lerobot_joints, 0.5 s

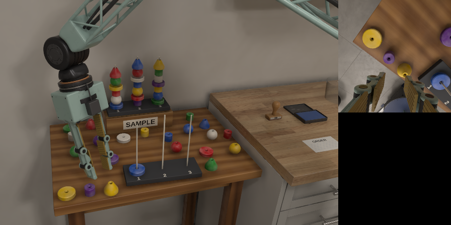R joints -47 60 74 3 61 13, 612 647 107, -20 -16 -97, 53 -85 3, 44. Torso joints 253. Base. Camera -197 729 720, 83 -30 -47, -31 -95 5
{"j1.pos": -47.1, "j2.pos": 60.0, "j3.pos": 73.8, "j4.pos": 2.8, "j5.pos": 61.0, "j6.pos": 13.5, "grip.pos": 25, "t1.pos": 252.6, "forward.pos": 0.0, "left.pos": 0.0, "turn_left.pos": 0.0}

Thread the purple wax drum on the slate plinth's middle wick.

{"j1.pos": -47.9, "j2.pos": 67.3, "j3.pos": 62.4, "j4.pos": 2.5, "j5.pos": 68.2, "j6.pos": 5.8, "grip.pos": 25, "t1.pos": 252.6, "forward.pos": 0.0, "left.pos": 0.0, "turn_left.pos": 0.0}
